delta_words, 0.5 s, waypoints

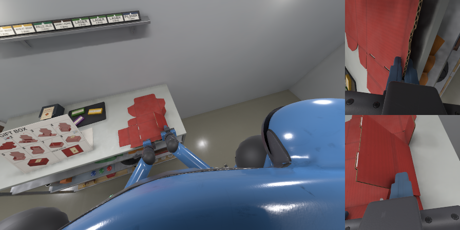R -51 764 371, -25 57 78, 95 -1 30, 0. L -177 817 286, -20 71 68, 22 71 -67, 7. Base. Head -17 58. Camera 846, 0 85 53, 100 0 0

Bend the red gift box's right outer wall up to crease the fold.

R right 60 up 13 near 4 tipnear 1 ccw 2 open 24 L right 1 away 1 tipaway 0 close 7 B500500500
